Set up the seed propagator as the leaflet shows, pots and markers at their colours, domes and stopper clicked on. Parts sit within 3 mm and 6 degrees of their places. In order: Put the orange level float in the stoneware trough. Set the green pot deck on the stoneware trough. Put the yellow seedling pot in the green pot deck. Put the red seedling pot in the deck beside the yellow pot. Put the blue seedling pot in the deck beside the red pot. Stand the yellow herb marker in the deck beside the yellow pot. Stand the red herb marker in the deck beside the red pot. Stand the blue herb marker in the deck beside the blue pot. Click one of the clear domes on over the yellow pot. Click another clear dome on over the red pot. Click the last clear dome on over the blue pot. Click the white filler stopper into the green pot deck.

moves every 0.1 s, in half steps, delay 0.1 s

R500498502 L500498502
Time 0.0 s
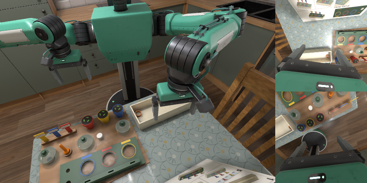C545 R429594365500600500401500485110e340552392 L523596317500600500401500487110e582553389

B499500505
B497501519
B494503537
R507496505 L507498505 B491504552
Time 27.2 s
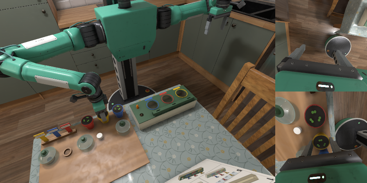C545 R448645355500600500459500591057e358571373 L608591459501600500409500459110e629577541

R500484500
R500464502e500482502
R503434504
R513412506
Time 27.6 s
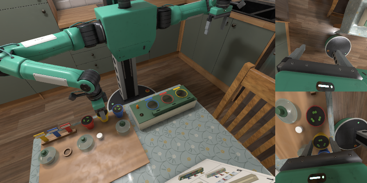C545 R448640355500600500459500591057e358570373 L608590459501600500409500459110e629577541

R539414513
R567428520
R588448525e581452451
R599466529e594452448
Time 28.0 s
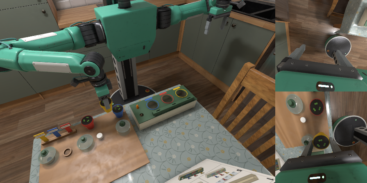C545 R459623358500600500459500591057e364563369 L608590459501600500409500459110e629577541

R601478530e603462451
R601486532e604472455
R601490532e609474462
R603492530
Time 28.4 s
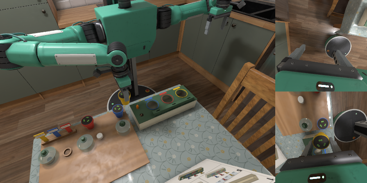C545 R481619365499600500459500591057e386554359 L608590459501600500409500459110e629577541

R603492530
R601492530
R601492530e610486488
R601490530e609484496
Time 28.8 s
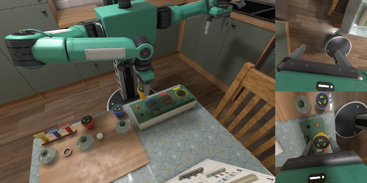C545 R504618372499600500459499591057e410550353 L609591459501600500409500459110e629577541

R601490530e608490503
R601492530e607496507
R601492530e606498513
R601494530e603500518
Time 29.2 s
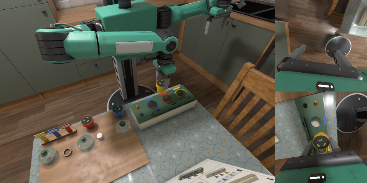C545 R526617379499600500459499591057e434547353 L609591459501600500409500459110e629577541

R599502531e604508522
R595512530e598514525
R577530523e581524522
R554544517e557532514
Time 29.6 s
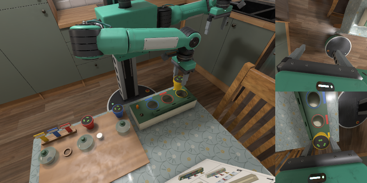C545 R548618385499600500459499591057e457548358 L609591459501600500409500459110e629577541

R526540508e532526506
R504526501
R496512501
R496504501
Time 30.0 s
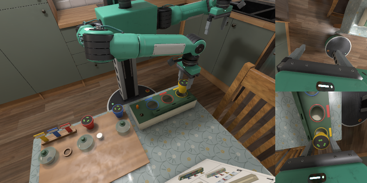C545 R553626387500600500459500591057e465553360 L609591459501600500409500459110e629577540

hold
hold
hold
hold
R496514501
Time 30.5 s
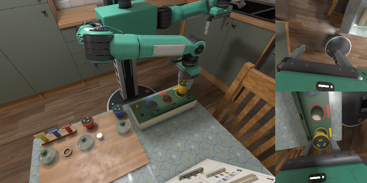C545 R553627387500600500459500591057e465554360 L609591459501600499409500459110e629577540

R494532501
R494548501
R496554501
R498546500
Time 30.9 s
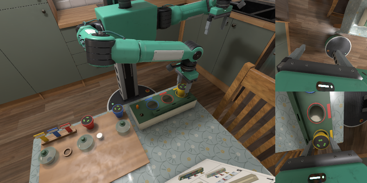C545 R553635387499600500459499591057e465557359 L609591459501600499409500459110e629577540

R498532500
R498520500
R498514500
hold
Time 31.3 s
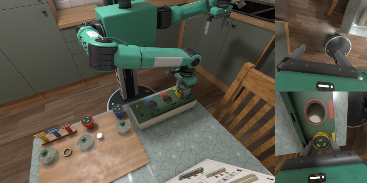C545 R553642387500600500459500591057e466561359 L609591459501600499409500459110e629577540

hold
R496502503
hold
R498498500
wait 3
R498498500500500500510
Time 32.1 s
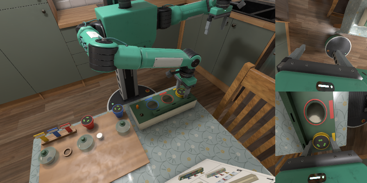C545 R553642387500600500459499591057e466562359 L609591459501600499409500459110e629577540

hold
hold
hold
R496486503
R490470502500500498500
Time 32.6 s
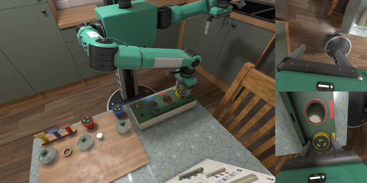C545 R553642387499600500459499591067e466562359 L609591459501600499409500459110e629577540

R464460492
R433458480
R409468472
R401484471
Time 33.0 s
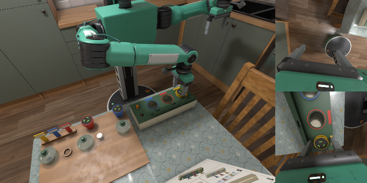C545 R546635385500600500459500591067e458557356 L609591459500600499409500459110e629577540

R399492470
R397494470500500502503e404490485
R397494470e401490490
R397494472e397496494
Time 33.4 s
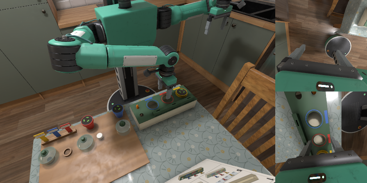C545 R522632377500600500459500591070e431554351 L609591459500600499409500459110e629577541

R397496470e394502499
R397496470e393504505
R399494470e394504511
R399494470e395508517
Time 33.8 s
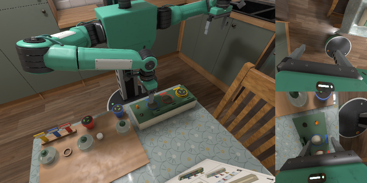C545 R503631371500600500459500591070e413555351 L609591459500600499409500459110e629577541

R397496470500500500500e391512524
R397496470e392510532
R397494470
R397494470500500502503
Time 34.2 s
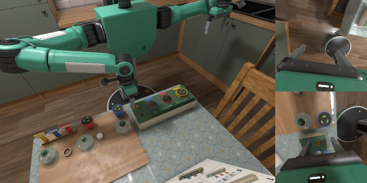C545 R478630363501600500459500591070e383557359 L608591459500600499409500459110e629577541

R399496470
R399496470
R397496472500500500500e413526558
R397496472e414524564
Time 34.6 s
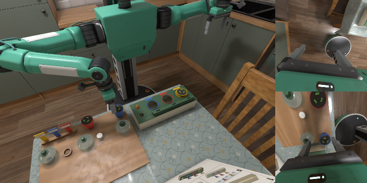C545 R459630356500600500459500591073e367562367 L608591459500600499409500459110e629577541

R399498470
R403506471
R418520476
R442534484
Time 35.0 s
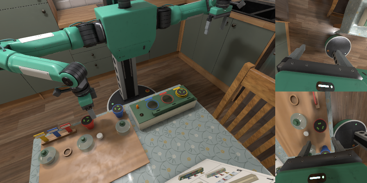C545 R438630350501600500459500591073e349569382 L608590459501600499409500459110e629577541

R470532491
R489522498
R500512502
R500506502
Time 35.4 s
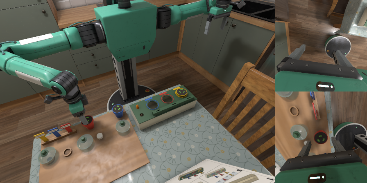C545 R430636347500600500459500591073e345573386 L608590459501600500409500459110e629577541

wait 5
R500498502
hold
hold
R500500502
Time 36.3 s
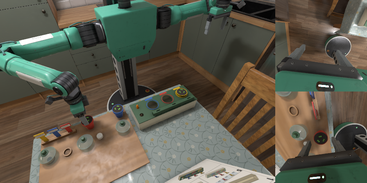C545 R430637347500600500459500591073e345573386 L608590459501600500409500459110e629577541

hold
R500502502
R500512500
R500526500
R500530500
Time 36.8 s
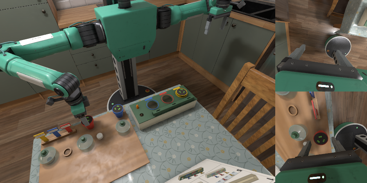C545 R430639347500600500459500591073e345573386 L608590459501600500409500459110e629577541

R498528502500500500497
R500516502
R500506502
hold
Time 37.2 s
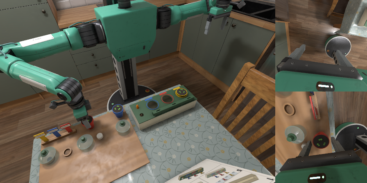C545 R430644347500600500459500591070e346574385 L608590459501600500409500459110e629577541

R498500500
R498500500500500500483
hold
hold
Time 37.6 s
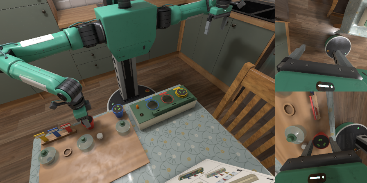C545 R430645347500600500459500591057e346574385 L608590459501600500409500459110e629577541

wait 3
R498484502
R501466504
R513442506e505480495
R530424511
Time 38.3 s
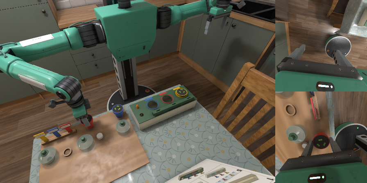C545 R430641347500600500459500591057e346574385 L608590459501600500409500459110e629577541

R554424517
R573438523
R586454525
R592464528e573456442
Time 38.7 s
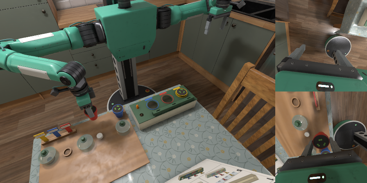C545 R441627350500600500459500591057e352567379 L608590459501600500409500459110e629577541

R597474531e579456443
R597480531e586458446
R597488529e590464449
R597490529e595468454
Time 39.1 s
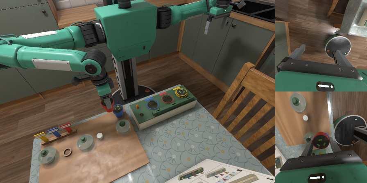C545 R462621357500600500459500591057e369557367 L608591459501600500409500459110e629577540

R599490531e600474457
R599490531e601474463
R597490529e604474471
R597490529
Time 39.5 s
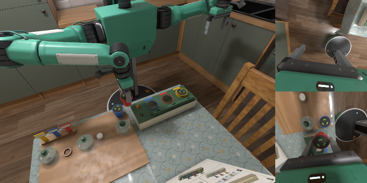C545 R483619363499600500459500591057e391551358 L608590459501600500409500459110e629577541

R597490531
R597490529
R595492530e601486494
R595494530e602488500
